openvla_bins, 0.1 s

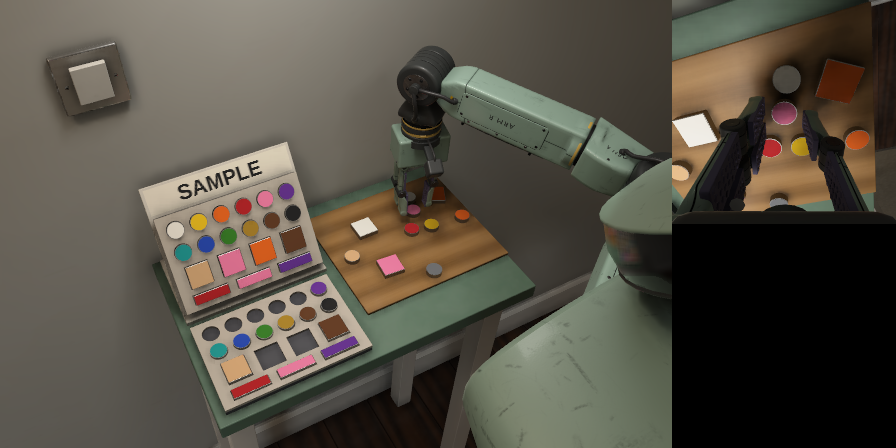R 136 -45 1144, 1 70 71, 98 -16 14, 34. Base. Camera 833, -1 -70 -72

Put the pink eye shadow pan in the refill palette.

128 130 131 128 128 128 73 128 128 128
